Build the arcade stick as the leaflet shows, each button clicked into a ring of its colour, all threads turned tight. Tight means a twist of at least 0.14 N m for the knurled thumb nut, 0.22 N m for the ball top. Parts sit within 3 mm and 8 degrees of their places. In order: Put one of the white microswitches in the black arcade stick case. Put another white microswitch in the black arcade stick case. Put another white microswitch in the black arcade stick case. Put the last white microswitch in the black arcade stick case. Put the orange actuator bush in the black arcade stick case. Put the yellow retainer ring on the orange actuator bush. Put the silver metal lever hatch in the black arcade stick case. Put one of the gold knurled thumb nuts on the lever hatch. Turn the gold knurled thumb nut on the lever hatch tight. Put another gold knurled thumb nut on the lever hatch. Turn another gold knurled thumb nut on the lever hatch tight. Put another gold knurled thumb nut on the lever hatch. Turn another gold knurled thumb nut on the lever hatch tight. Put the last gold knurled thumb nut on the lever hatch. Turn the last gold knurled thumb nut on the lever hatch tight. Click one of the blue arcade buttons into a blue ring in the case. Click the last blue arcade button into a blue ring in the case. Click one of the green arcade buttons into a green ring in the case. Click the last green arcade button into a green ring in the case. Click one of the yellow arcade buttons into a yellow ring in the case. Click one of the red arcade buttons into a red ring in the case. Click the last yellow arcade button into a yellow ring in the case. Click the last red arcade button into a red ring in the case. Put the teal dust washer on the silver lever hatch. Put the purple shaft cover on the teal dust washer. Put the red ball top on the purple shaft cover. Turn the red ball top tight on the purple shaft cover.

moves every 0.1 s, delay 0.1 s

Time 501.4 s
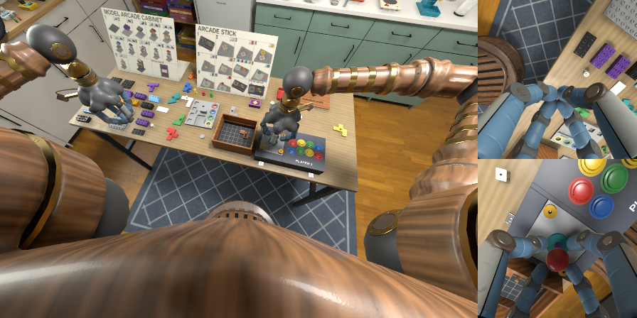C566 R545651347500600501474501404044t500468679i532500679m500531679r468500679e646562321 L388632355500600500411500545005t500512678i513500677m500488678r489500678e335565267

R501502501500452500500
R501501501500452500500
R501501501499453500500
R501501501499453500500e492489507
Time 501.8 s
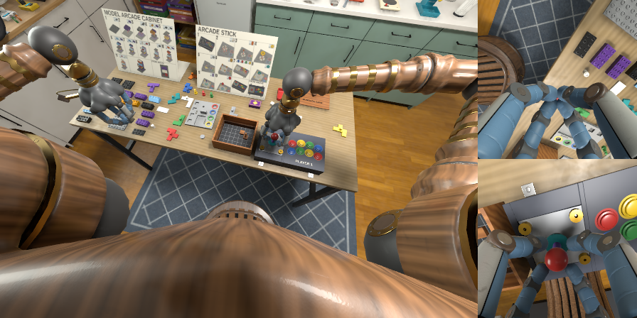C566 R545652347500600500544500410044t500468679i532500679m500531679r468500679e645559322 L388633355500600500411500545005t500512678i513500677m500488678r489500678e335565267

R501502501500453501500
R502502500500454501500t500502500i498500500m500499500r502500500
R502502500500469500500t500506500i495500500m500493500r506500500
R501502501500489500500m500490501
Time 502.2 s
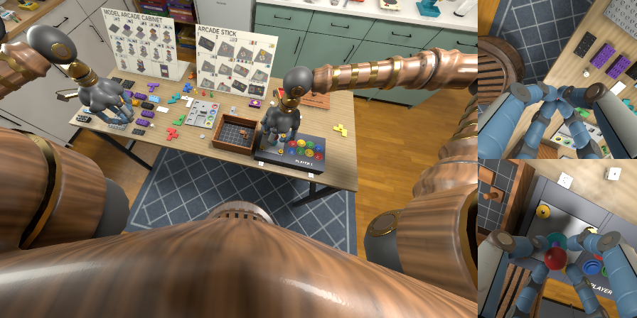C566 R545651346500600500588500453040t500470679i530500679m500530679r470500679e644556322 L388632355500600500411500545005t500512678i513500677m500488678r489500678e335565267

Rt500506500i494500500m500495500r506500500
Rt500506500i494500500m500495500r503500500
Rt500502499i498500499m500497498r503500498
R502501501500501500500t500505497i494500496m500491496r509500495
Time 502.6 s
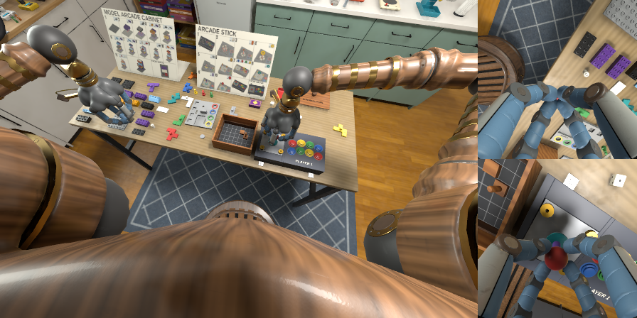C566 R545651346500600500589500454030t500475680i525500679m500524680r473500680e645556322 L388633355500600500411500545005t500512678i513500677m500488678r489500678e336565267

Rt500508495i489500494m500486493r515500493e494494505
Rt500508496i492500496m500488495r512500495
Rt500508496i491501496m500488494r513500494
Rt500507496i493501496m499490495r511499495
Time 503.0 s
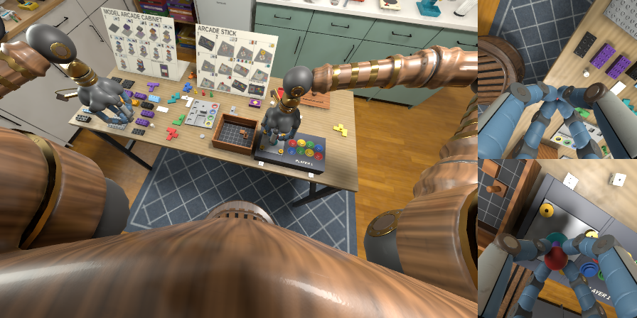C566 R545651346500600500588500453028t500475679i524500678m500523679r474500679e644555322 L388632355500600500411500545005t500512678i513500677m500488678r489500678e336565267

R502501501500505500500t500508496i492501496m499489494r512499494
R501501501500511500500t500509496i491500496m499488494r513499494
R501501502500525500500t500510495i489501495m499487493r515499493
R501501502500539500500t500507497i493501497m499490496r511499495e497502504
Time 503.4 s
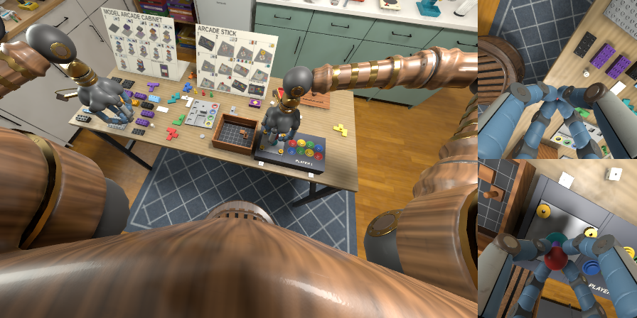C566 R545651346500600500582500442028t500475679i524500678m500523679r474500679e644555322 L388632355500600500411500545005t500512678i513500677m500488678r489500678e335565267

R501501502500546500500t500508496m500489495r512499494
R501501502500548500500t500509496i491500496m500488494r514499493
R502501502500548500500t500510495i490500495m500485492r515499492e498504503
R502501502500548500500i489500494r516498492
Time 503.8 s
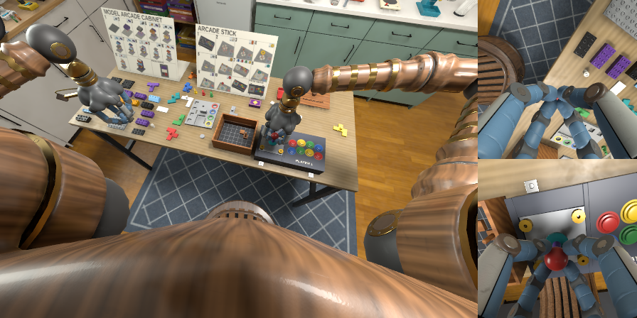C566 R545651346500600500526500404028t500475679i523500678m500523679r474501679e645559322 L388632355500600500411500545005t500512678i513500677m500488678r489500678e336565267

R502501502500548500500
R502501502501548500500e495507504
R502501503501548500500
R502501503500548500500e494505505
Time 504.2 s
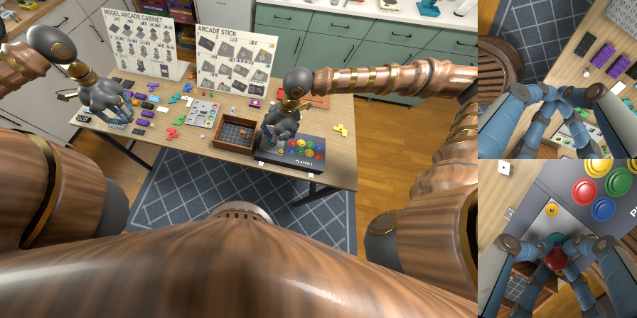C566 R545651346500600501456500410028t500476678i523501678m500523679r474501679e646563321 L388632355500600500411500545005t500512678i513500677m500488678r489500678e336565267

R502501503500548500500
R502501503500548499500
R503501503500548499500e495506505
R503501503500548500500
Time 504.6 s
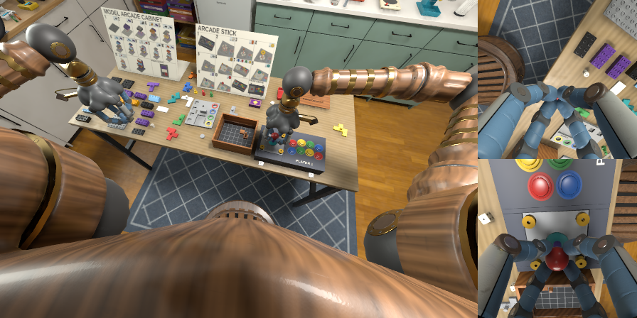C566 R544651346500600500408500461028t500476678i524500678m501523679r475501679e646567321 L388632355500600500411500545005t500512678i513500677m500488678r489500678e336565267

R503501502500548500500m497484492r515496493
R503501502500548500500e494508504
R503501502500548499500
R503501502500548499500
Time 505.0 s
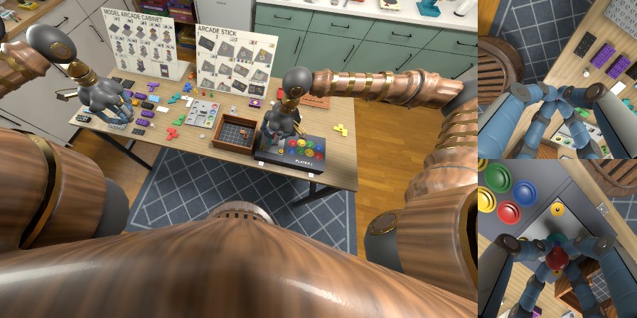C566 R544651346500600500408500540028t500476678i524500678m501523679r475501679e646573320 L388632355500600500411500545005t500512678i513500677m500488678r489500678e336565267

R503501502500548500500e494507504
R504501502500548500500
R504501502500548499500
R503501502500548499500
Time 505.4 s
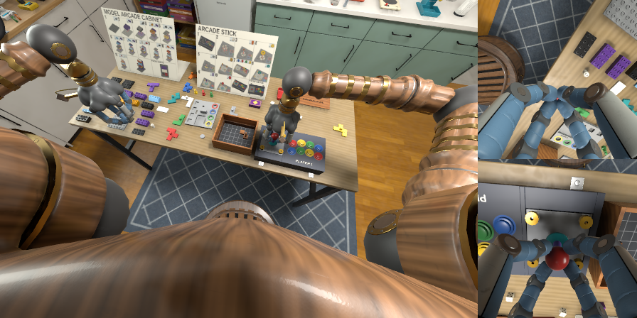C566 R545651346500600500458500591028t500476678i525500678m502523679r476501679e647579319 L388632355500600500411500545005t500512678i513500677m500488678r489500678e336565267

R503501501500548500500m495484492r514496493e494510503
R503501501500548500500
R503501501500548500500e494511503
R503501501500548500500
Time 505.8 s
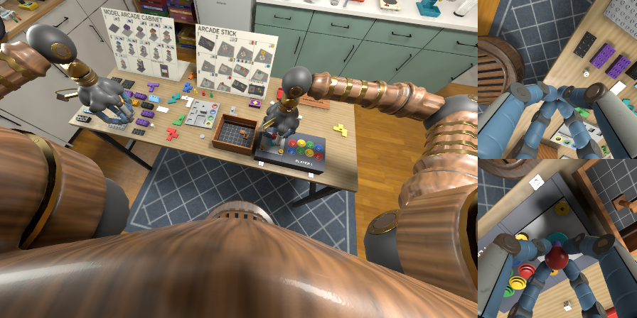C566 R545651347500600500520500598028t500475679i525499678m501522679r476500679e646584318 L388632355500600500411500545005t500512678i513500677m500488678r489500678e336565267

R503501500500548500500i488502495m496486493e494512502
R503501500499548500500
R502501500500548500500
R502501500500549500500e492514502
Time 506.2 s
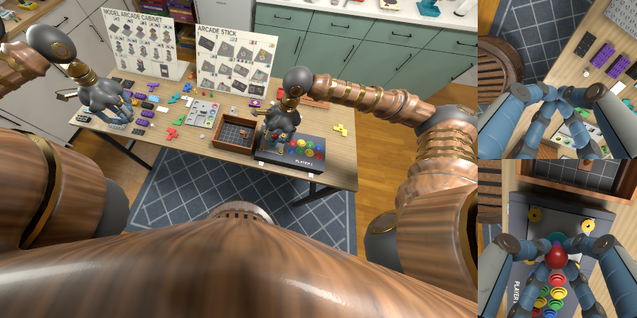C566 R545651347500600499580501560028t500474679i524499678m501522679r475499679e646590316 L388632355500600500411500545005t500512678i513500677m500488678r489500678e336565267

R502501500500549500500
R502501501500534500500
R502501501500514500500
Ri490502495r515498492
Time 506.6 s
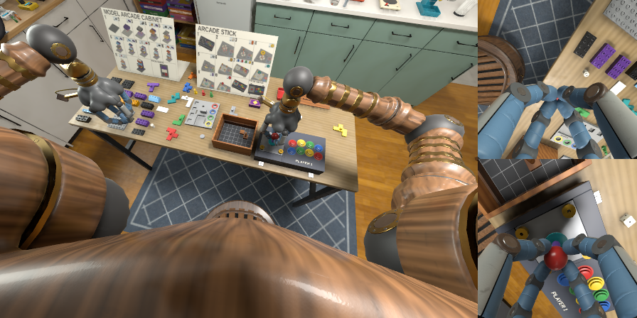C566 R545651347499600500600501506028t500474679i524500678m500522679r475499679e645598314 L388632355500600500411500545005t500512678i513500677m500488678r489500678e336565267

hold
Rt500510495i491501496m498488494r514498493
Rt500505498i496500498m499494497r506499497
R501501501499498500500t500499500i501500500m500501500r500500501
R501501501499497500500t500499500r499500500
R501502500500497500500t500498500i502500500m500502500r499500500
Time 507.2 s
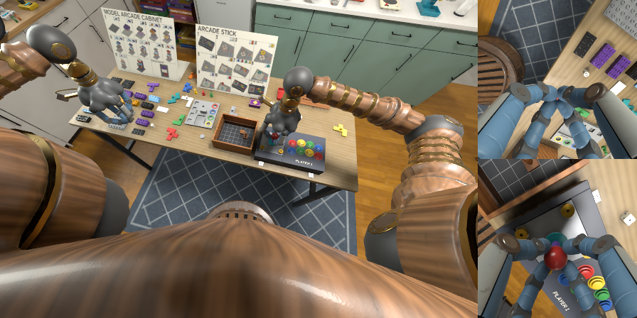C566 R545651347499600500600501506029t500474679i524500678m499523679r474499679e644598314 L388632355500600500411500545005t500512678i513500677m500488678r489500678e336565267

R501502500500497500500t500498499i502500499m500502499r498500499
R501502501500497500500t500496500i504500500m500504500r496500500
R501502501500496500500t500496500i506500500m500507500r495501500e496492508
R501502501500492500500t500498500i505500501
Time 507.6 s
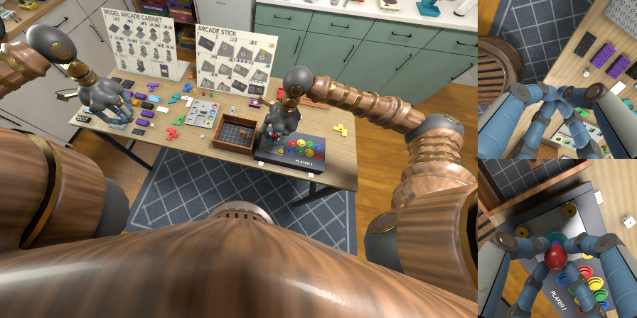C566 R545651347500600500599500511037t500470679i528500678m499526679r471499679e644597314 L388632355500600500411500545005t500512678i513500677m500488678r489500678e335565267

R501501501500479500500
R501501501500463500500
R501501501500453500500e498480511
R501502501500451500500m501501500
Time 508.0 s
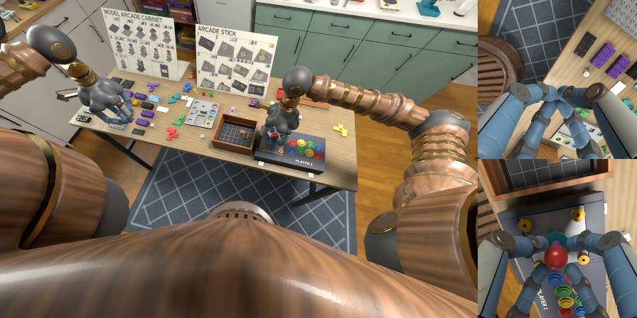C566 R545651347500600500587500550043t500469679i531500679m499531679r468500679e645591316 L388632355500600500411500545005t500512678i513500677m500488678r489500678e335565267

R502502501500451500500e499480509
R501502501499451501500
R501501501499452500500
R501502500500453500500e497482509
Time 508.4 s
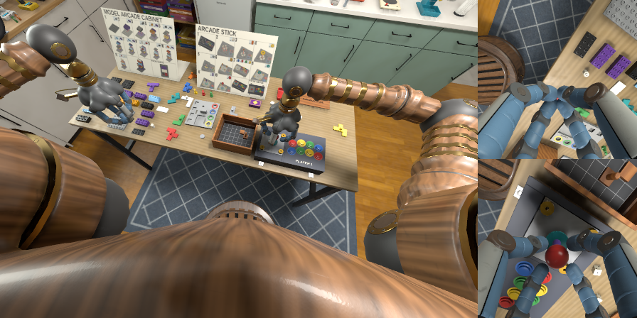C566 R545651347500600500530500595044t500469679i532500679m500532679r468500679e646585318 L388632355500600500411500545005t500512678i513500677m500488678r489500678e335565267

R501501501500453500500
R501501501500453500500
R501502501499453500500e495485509
R502502501499453500500
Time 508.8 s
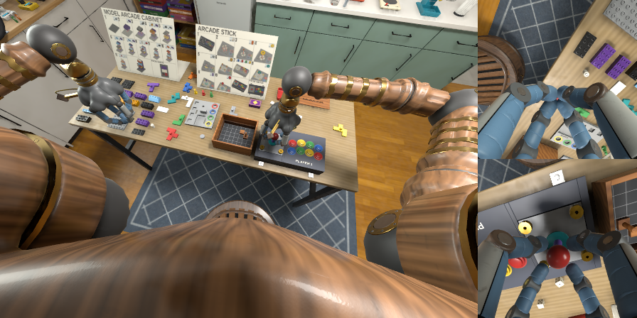C566 R545651346501600500460500592044t500469679i532500679m500532679r468500679e646578319 L388632355500600500411500545005t500512678i513500677m500488678r489500678e335565267

R501501501500453500500e496483508
R501501500500453501500
R501502501500453500500
R502502501500453500500e493485508
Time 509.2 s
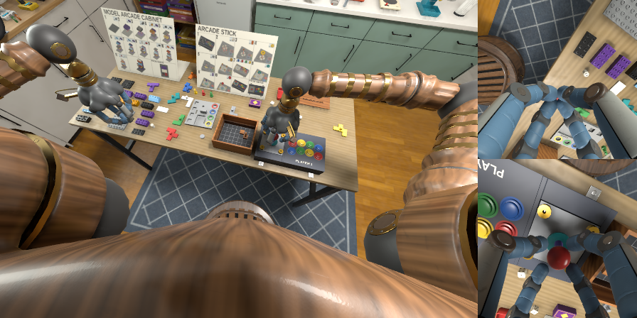C566 R545651346500600500414500550044t500469679i532500679m500532679r468500679e646574320 L388632355500600500411500545005t500512678i513500677m500488678r489500678e336565267

R501502501500453500500
R501501501500453500500
R502502501500453500500e494485507
R502501501500453500500
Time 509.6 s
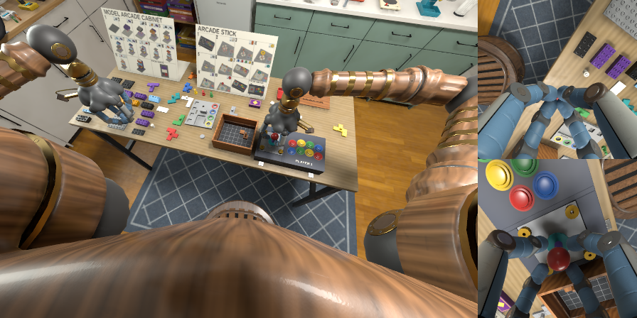C566 R545651346500600501404501473044t500469679i532500679m500532679r468500679e646567321 L388632355500600500411500545005t500512678i513500677m500488678r489500678e335565267

R501501501500453500500
R501501501499453500500
R501502501499453500500e494487507
R501502501500452500500
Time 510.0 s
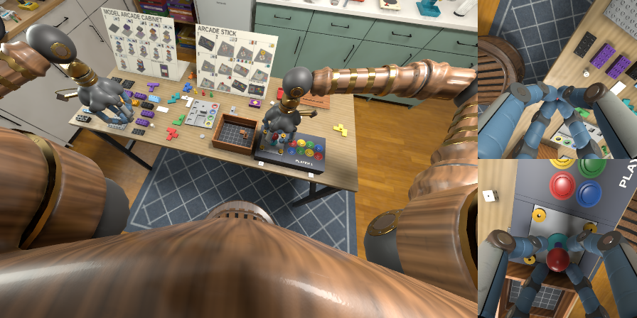C566 R545651346500600500445500416044t500469679i532500679m500532679r468500679e646563322 L388632355500600500411500545005t500512678i513500677m500488678r489500678e335565267

R501502501500452500500
R501501501500453501500e495488505
R501501501500453501500
R501502501500453500500
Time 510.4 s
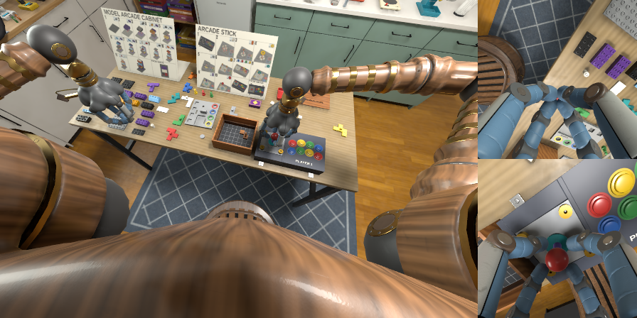C566 R545652346500600500506500400044t500469679i532500679m500532679r468500679e645560322 L388633355500600500411500545005t500512678i513500677m500488678r489500678e335565267

R501502501500453500500
R502501501500453500500e493488506
R502502500500454500500t500501500i499500500m500499500r502500499
R501502500500468501500t500505500i494500500m500494500r506500499
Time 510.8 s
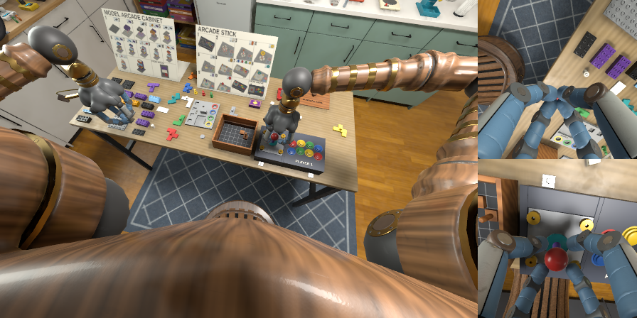C566 R545652347500600500576500435044t500469679i532500679m500532679r468500679e644556323 L388633355500600500411500545005t500512678i513500677m500488678r489500678e335565267

Ri490500500m500490500r506500500
Rt500505500i495500500m500495500
Rt500505500i495500500m500495500r505500500
Rt500502499i498500499m500498499r503500499
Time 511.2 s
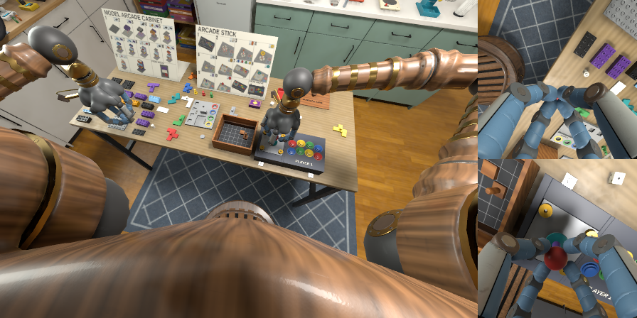C566 R545652346499600500587501451032t500473679i525500679m500525679r473500679e645556322 L388633355500600500411500545005t500512678i513500677m500488678r489500678e335565267

Rt500509495i486500493m500487493r514500493
Rt500515491i476500486m500476486r524500486
R501501501500504500500t500519489i471500483m500472483r529500483
R501501501500510500500i473501483r528500483
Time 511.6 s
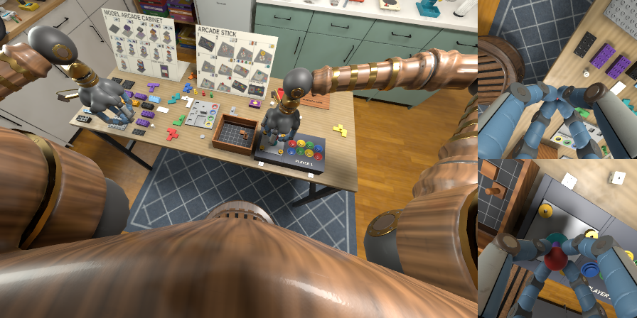C566 R545652346499600500586501449027t500475678i522499678m500522678r475500678e645556322 L388633355500600500411500545005t500512678i513500677m500488678r489500678e336565267

R501500501500523500500i473501484e494499505
R501500501500537500500r527499484
R501500502500545500500e494503505
R501500502500547500500
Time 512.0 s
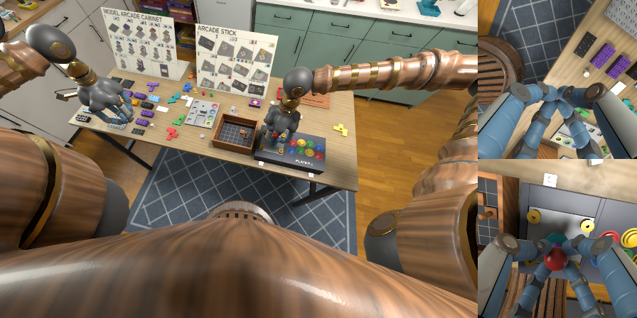C566 R545651346500600500551500414027t500476678i522500678m500523678r475501678e645557322 L388632355500600500411500545005t500512678i513500677m500488678r489500678e335565267

R501500502500547500500e497503504
R502500502500547500500
R502500502500547500500
R502500503500546500500e496505504
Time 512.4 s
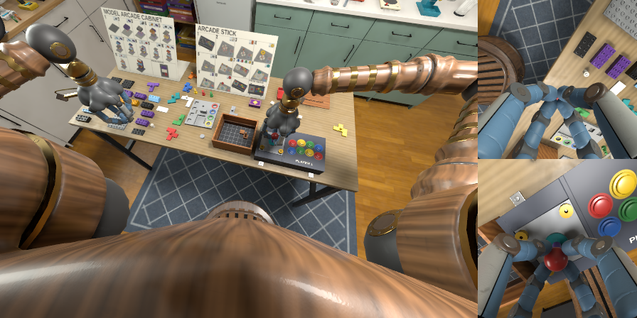C566 R545651346500600500491500400027t500476678i522500678m500523678r475501678e645560322 L388632355500600500411500545005t500512678i513500677m500488678r489500678e336565267

R502500503500546500500
R502500503500547500500r528498483
R502500503500547500500e496505504
R502500503500547499500
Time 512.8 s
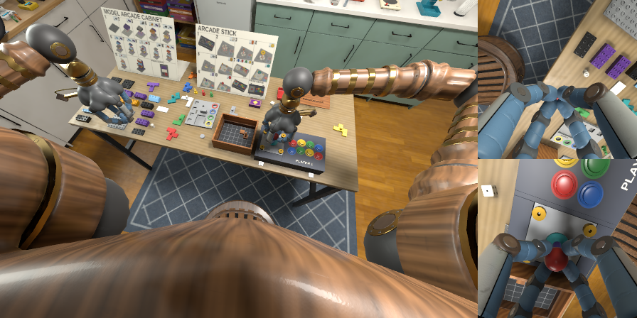C566 R544651346499600500423500436027t500476678i522500678m500523678r475501678e646565321 L388632355500600500411500545005t500512678i513500677m500488678r489500678e335565267

R503500503500547499500
R503500503500547500500e496506503
R503500503501547500500
R503500503501548499500r527497484
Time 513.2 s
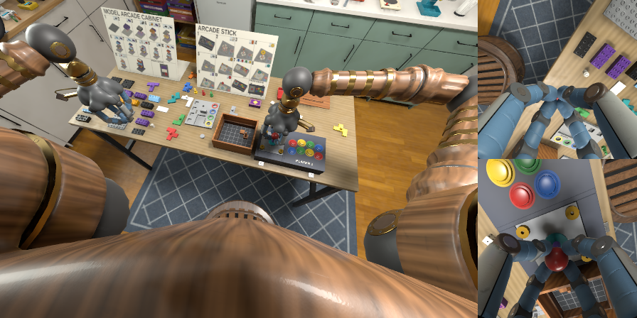C566 R544652346500600500400500502027t500476678i523500678m501523678r476501678e646570320 L388632355500600500411500545005t500512678i513500677m500488678r489500678e336565267

R504500503500547499500e496507504
R504500503500540500500e495503504
R504500503500532500500
R504500502500528500500
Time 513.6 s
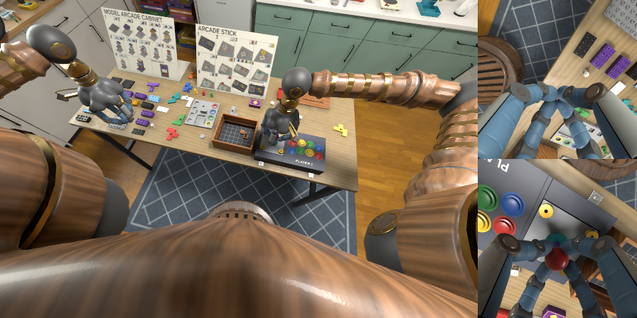C566 R544652346500600500416500554027t500476678i523499678m501523678r476501678e647573320 L388632355500600500411500545005t500512678i513500677m500488678r489500678e336565267

R504500502500527499500i473502483m498473484r526495484
R504500502500526499500
R504500502500526499500
R504500502500527499500e496500505
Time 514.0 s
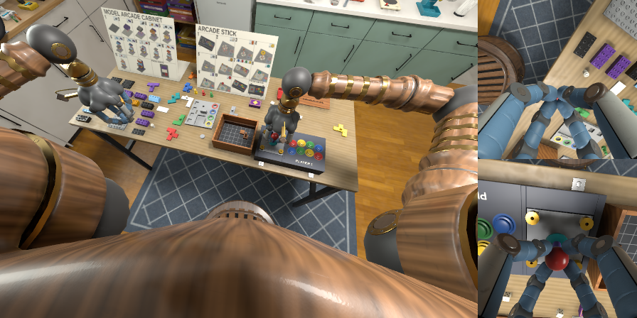C566 R544652346500600500448500585027t500476678i523499678m502523678r476502678e647578319 L388632355500600500411500545005t500512678i513500677m500488678r489500678e336565267

R504500502500527499500i472504483m496473484r526494484
R504500501500527499500
R504500501500527500500
R504500501500527500500
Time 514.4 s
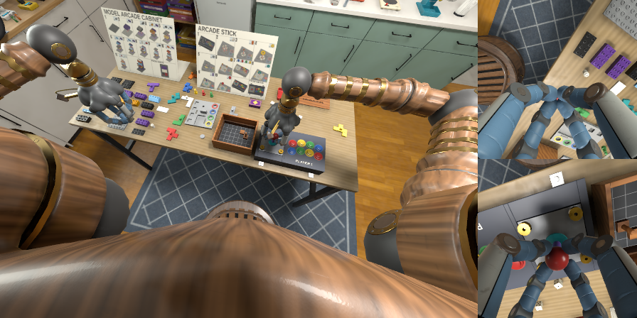C566 R545652346500600499485501599027t500476678i524498678m503522678r476502678e647581318 L388632355500600500411500545005t500512678i513500677m500488678r489500678e336565267

R503500501500526499500i471505482m494474484r525492484e494502506
R503500501500520499500
R503500501500513499500i471507482
R503500501500510499500
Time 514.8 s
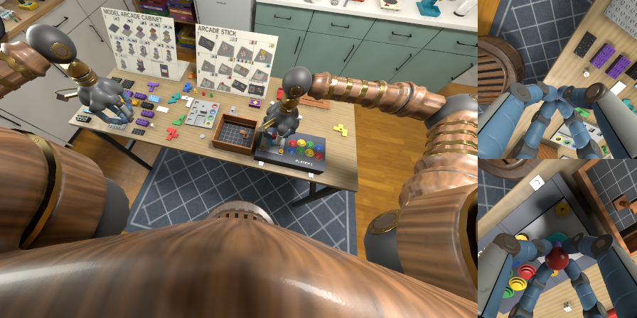C566 R545652346500600500514500599027t500476678i524498678m504522678r477502678e646583318 L388632355500600500411500545005t500512678i513500677m500488678r489500678e336565267

R501502501500496500500m492474484r525490484
hold
hold
hold
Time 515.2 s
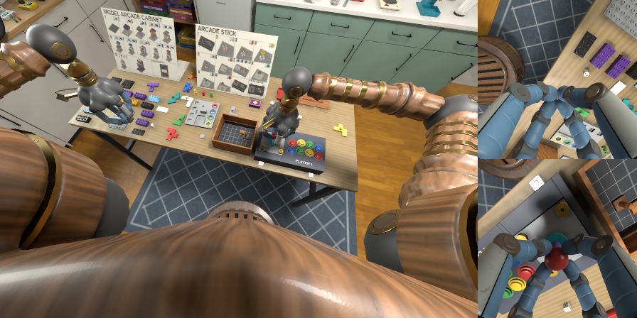C566 R544652347500600500510500599027t500476678i523499678m502522678r476501678e646584318 L388632355500600500411500545005t500512678i513500677m500488678r489500678e336565267

hold
R502501500500507500500
R502501500500513500500
R502501501500515500500t501517490i472508482r526490484
R502501501500514500500e496499505
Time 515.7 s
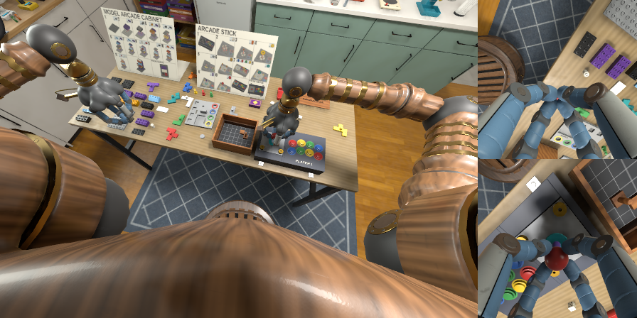C566 R544652346500600500519500598027t500476678i523499678m502522678r476501678e646585317 L388632355500600500411500545005t500512678i513500677m500488678r489500678e336565267

R502501500500509500500
hold
Rt501517490m492475484r526488484
hold
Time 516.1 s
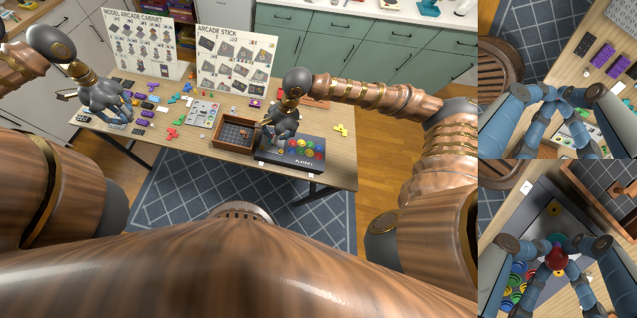C566 R544652346500600500530500595027t500476678i523499678m502522678r476501678e646585317 L388632355500600500411500545005t500512678i513500677m500488678r489500678e336565267

Rt501513493i478507487m496480489r520496489
Rt500505498i492502497m498493497r507497497
Rt500499500i501500500m500501500r499500500
Ri501500500
R501502501t500498500i501501500m499501500r498499500
